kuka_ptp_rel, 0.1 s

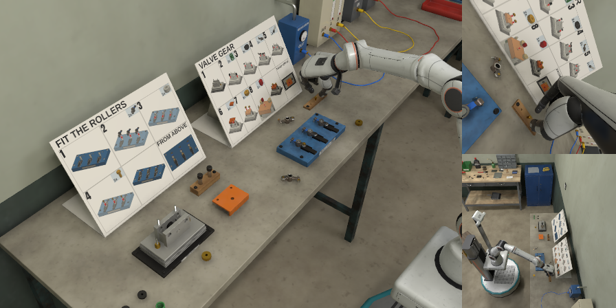R joints 17 24 85 -5 29 -46, 775 -231 50, 12 -39 -91, 98 20 5, 6, tips 21 47 177, 22 87 178, 8 61 105, -14 57 94, -30 56 85. Torso joints 346. Base. Camera -44 1082 1099, 51 -54 -67, -72 -69 0

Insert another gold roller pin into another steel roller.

PTP_REL {A1 0.04, A2 0.13, A3 -0.03, A4 0.09, A5 -0.12, A6 -0.05}
GRIP(6.6)
